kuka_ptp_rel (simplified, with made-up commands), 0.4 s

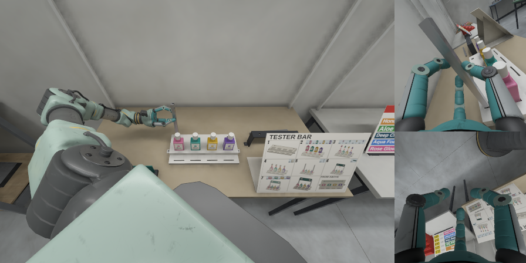R joints 113 83 -87 114 -136 149 88, 334 -458 1219, 0 0 -100, 42 91 0, 44, tips 0 -30 147, 26 15 146, -26 16 147. L joints 38 81 -91 73 5 88 99, 409 455 1023, 63 -78 -1, -78 -63 -1, 26, tips 0 11 148, 21 -15 147, -22 -15 147. Torso joints 485. Base. Head 38 50. Camera 85 48 1517, 51 40 -76, 61 -79 0

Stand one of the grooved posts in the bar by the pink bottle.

L: PTP_REL {A1 -0.64, A2 -1.04, A3 -0.09, A4 -1.33, A5 -0.06, A6 0.79, A7 -0.79}
L: GRIP(11.7)
